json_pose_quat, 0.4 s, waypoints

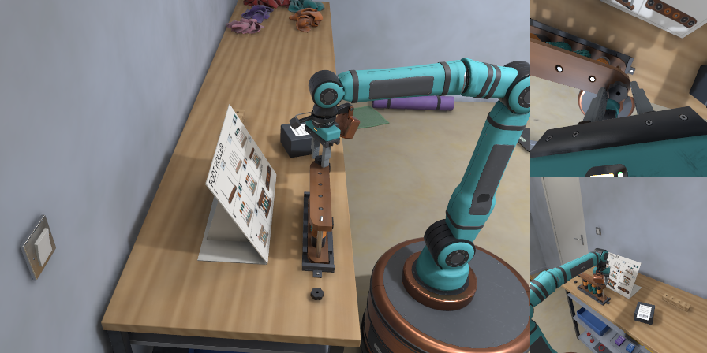R 487 218 1021, 0 0 -100, 77 -64 0, 42. Base. Camera 178 1403 1824, 31 -75 -58, -93 -38 0
{"arm": {"position": [0.487, 0.218, 1.021], "rotation": [0.000, 0.904, 0.427, 0.000], "gripper": 0.042}, "base": [0.000, 0.000, 0.000]}

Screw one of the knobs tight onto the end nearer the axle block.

{"arm": {"position": [0.486, 0.219, 1.021], "rotation": [0.000, 0.595, 0.803, -0.001]}}
